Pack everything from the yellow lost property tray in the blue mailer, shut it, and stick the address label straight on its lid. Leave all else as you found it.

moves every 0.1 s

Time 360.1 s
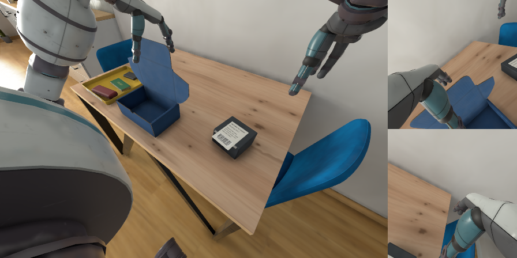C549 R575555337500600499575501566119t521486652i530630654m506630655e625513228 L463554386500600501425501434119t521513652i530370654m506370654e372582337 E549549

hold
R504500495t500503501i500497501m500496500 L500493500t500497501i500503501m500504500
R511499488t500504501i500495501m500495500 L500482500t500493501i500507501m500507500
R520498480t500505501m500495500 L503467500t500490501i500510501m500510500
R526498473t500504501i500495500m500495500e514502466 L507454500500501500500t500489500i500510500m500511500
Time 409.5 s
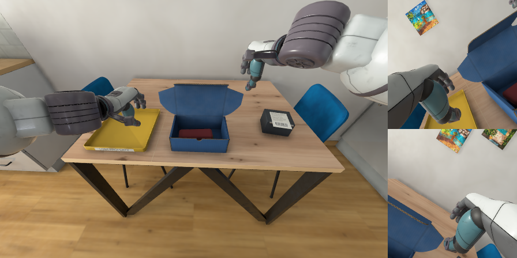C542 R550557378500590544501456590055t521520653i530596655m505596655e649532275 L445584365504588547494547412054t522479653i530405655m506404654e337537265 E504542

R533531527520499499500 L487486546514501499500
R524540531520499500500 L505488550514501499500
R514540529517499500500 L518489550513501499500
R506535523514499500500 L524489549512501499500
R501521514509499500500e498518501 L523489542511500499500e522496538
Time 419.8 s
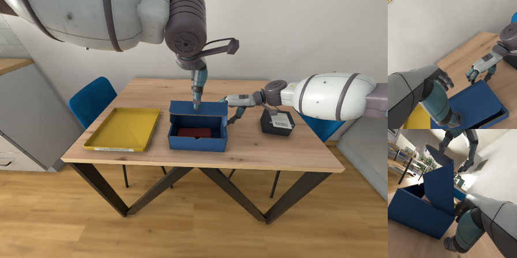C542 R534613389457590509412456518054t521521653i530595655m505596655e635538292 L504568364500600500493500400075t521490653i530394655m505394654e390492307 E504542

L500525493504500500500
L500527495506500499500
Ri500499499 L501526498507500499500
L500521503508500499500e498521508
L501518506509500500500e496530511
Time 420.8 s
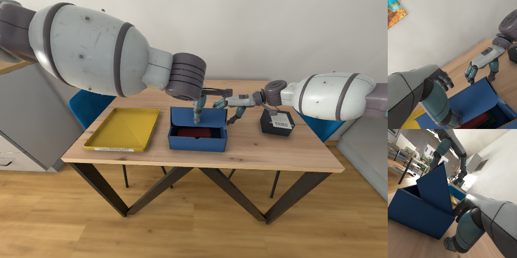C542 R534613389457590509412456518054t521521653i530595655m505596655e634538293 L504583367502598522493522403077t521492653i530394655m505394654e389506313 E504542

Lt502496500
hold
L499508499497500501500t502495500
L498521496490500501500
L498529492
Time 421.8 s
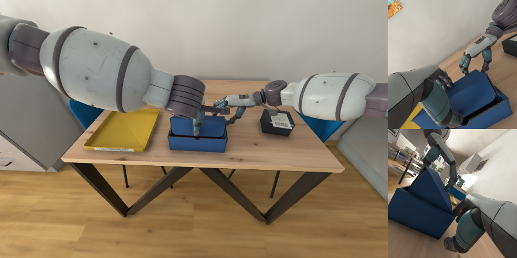C542 R534613389457590509412456518054t521521653i530595655m505596655e635538293 L503594361502598518492518402079t522490653i530392655m506390654e390510315 E504542

L501505489481500501500t499492500i500504500m500503500e502499500
L501508492481500501500m500504500e502500501
L501511494485500501500i500504500e503501502
L500514495490500501500t500493500i500505500e502506503
L500513496494500500500i500505500m500507500
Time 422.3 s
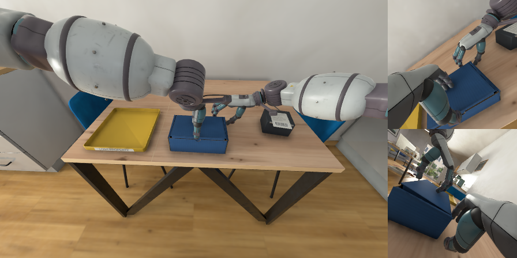C542 R534613389457590509412456518054t521521653i530595655m505596655e634538293 L504598356500600494492494400070t522483653i530395655m506390654e390510315 E504542

L499508498t500507500i500499500
Li500499500m500504500
Li500499500m500504501
hold
hold
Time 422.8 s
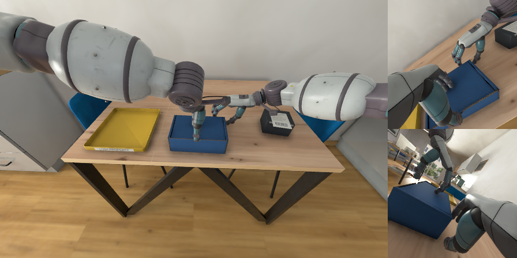C542 R534613389457590509412456518054t521521653i530595655m505596655e635538293 L504599356500600493492494401074t521489653i530394654m506395654e390511315 E504542

hold
Re503512497
Re506523494 Li500499501
Re506528493 Lm500501501
Re504527495
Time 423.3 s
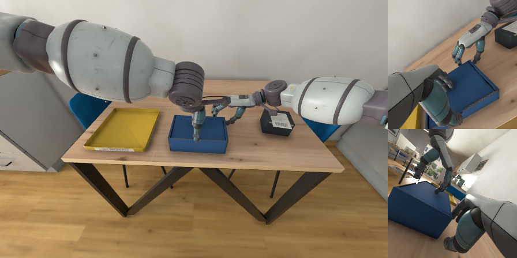C542 R534613389457590509412456518054t521521653i530595655m505596655e636546291 L504599356500600494492494401075t521490653i530395655m506395655e390511315 E504542

Re503527495 Lm501500500
Re503528494
Re501528495 L500505500
Re500528495 Li500499500
Re499529495 Lm500499500
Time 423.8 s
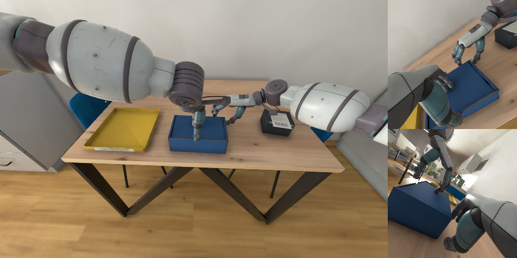C542 R534613389457590508412456518054t521521653i530595655m505596655e637559289 L504599356501600494492494401075t521490653i530394655m506395655e390511315 E504542

R500501501e498529495 Li500499499m499499500
Re497529494
Re495529495
Re494530495 Li501499500
Re493531495
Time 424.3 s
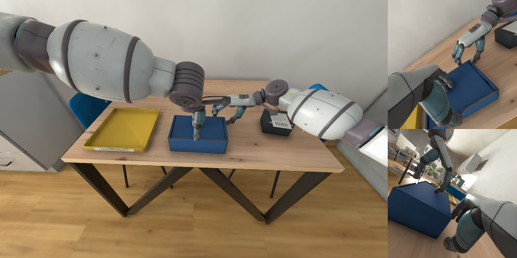C542 R534613389457590508412456518054t521521653i530595655m505596655e635573286 L504599356500600493492493401075t521490653i529394654m506395654e390511315 E504542

R500501500e491531496 Lm499498500
Re489531496 Li501500501m499498501
Re488530496
R500501501e485531497
Re484531497
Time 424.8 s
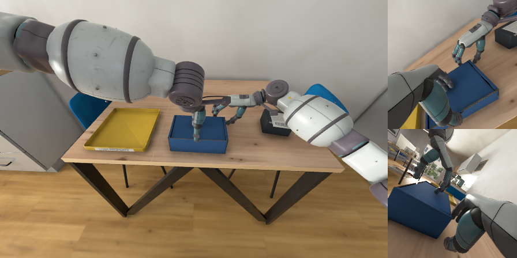C542 R534613389457590509412456518054t521521653i530595655m505596655e630589284 L504599356500600493492493401075t521490653i530394655m506395655e390511316 E504542

Re481532498
Re480531498
R500501501e477531498 Lm500498500
R505499503500501499500t500503500i500496500m500496500e481523499 L499500500t500496500i500502500m500503500
R514494507t500506500i500494500m500494500e492508501 L499489501t500493500i500506500m500507500
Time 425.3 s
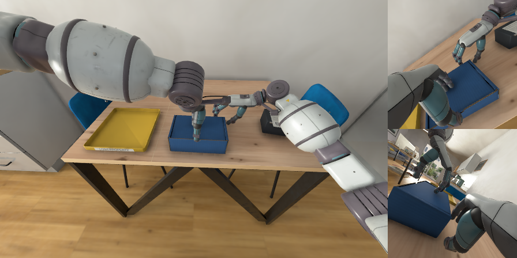C542 R536612389457590509412456518051t522522653i530593655m505594655e620604283 L504598356500600493492493401072t522488653i530395655m506396655e390511315 E504542

R524486507501506502500t500505500i500494500m500494500e508500493 L497480504498503501500t500490500i500510500m500510500
R528478501504515507500t500504500i500494500m500494500 L494477508500509500500t500489500i500511500m500511500
R530475493506523512500t500503500i500495500m500495500 L489483512501515500500t500490500i500511500m500511500
R529473488507526514500t500503500 L485491515502519499500t500491500i500511500m500511500
R526473487509524512500t500504500 L484495518502520499500t500491500i500511500m500511500
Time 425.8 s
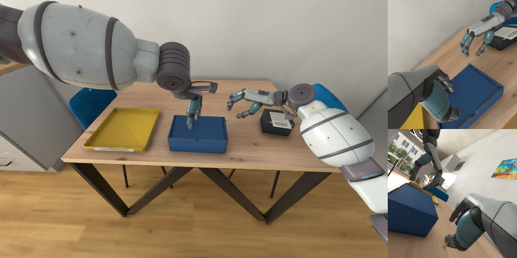C542 R549601389450581530429442539037t522528653i530585655m505586655e630607269 L499590361498600494471494404041t522473653i530412655m506413655e383508310 E504542

R522475485510519505500t500504499i500496499m500497499 L483498519502520498500t500491500i500506500m500505500
R519475484512512494500t499500500i500500499m500499500 L484497519502520498500t500492500i500506500m500505500e475511486
R515477483513504482500t500501500i500501500 L483498518502521498500t500499499i500504499m500502499e477513487
R512478483513499474500m500501500 L483498518502521499500t500501500i500502500m500501500e481512489
R511480483512497471500 L483498519503521499500t500499500i500501500m500501500
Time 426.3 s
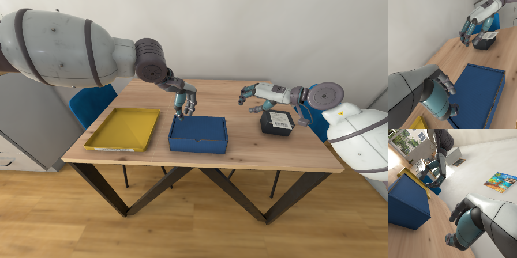C542 R559589382473581553421450536034t521531653i530585655m505585655e644600255 L491589371499600498439498420028t522467653i530419655m506419654e372514304 E504542

R512481482512497471500 L483498519503520498500t500495500i500503500m500501500
R512481481512496471500 L484497518502520498500t499500500i500501500m500501500
R512482481512496470500 L484497517502520499500t499500500
R512483481512497470500 L485497517502520499500t500500501
R513486482512497471500 L487499514502516499500t500499500i500499500
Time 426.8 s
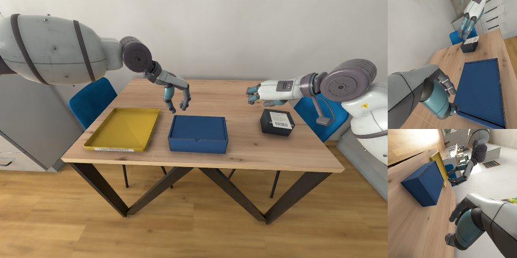C542 R566579374510571569404490524034t522531653i530585655m505585654e652586253 L483587380501600503416503446025t521465653i530420655m506420654e366519301 E504542

R513490481511497471500 L493499508
R513494481510496471500
R515497479508494471500
R517500479504490471500e513477488
R519504478500487472500
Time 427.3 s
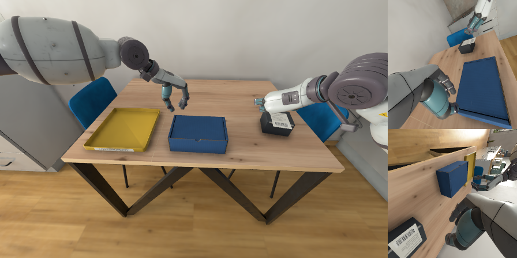C542 R575576364531549581408536514034t522531653i530585655m505585654e658576249 L482587381502600503414503449024t521464653i530420655m506420654e366521301 E504542

R520509477496486472500
R521513477495485472500
R521516477494485472500
R521518477494485473500
R520520477494485473500
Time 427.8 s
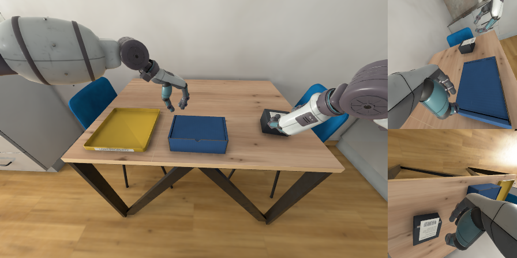C542 R585583353530540587435575488034t522531653i530585655m505585654e663567241 L482587381502600503414503449024t521464653i530420655m506420654e366521301 E504542

R519521480494485472500
R517524487495485472500
R514529497495486473500e499503503
R510531504495487475500e496507510
R506529510496489478500
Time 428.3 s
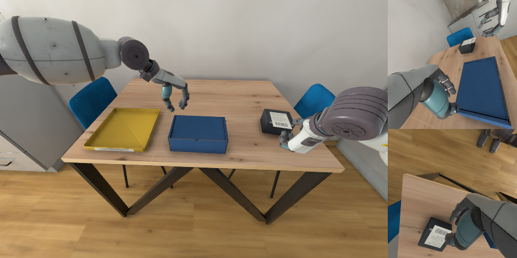C542 R592596349523535591480593470034t522531653i530585655m505585654e664566238 L482587381502600503414503449024t521464653i530420655m506420654e366521301 E504542

R503522509497492484500
R501512506498496492500
hold
hold
hold
hold
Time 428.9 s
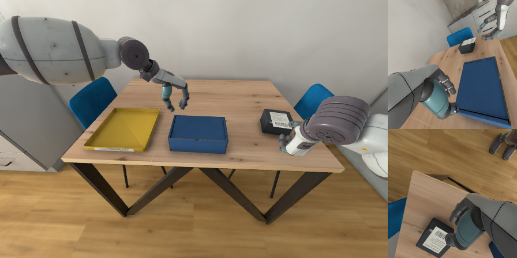C542 R593600351522534591492594467034t522531653i530585655m505585654e663568242 L482587381502600503414503449024t521464653i530420655m506420654e366521301 E504542

hold
L499501500
R499499500
hold
R499500501
hold
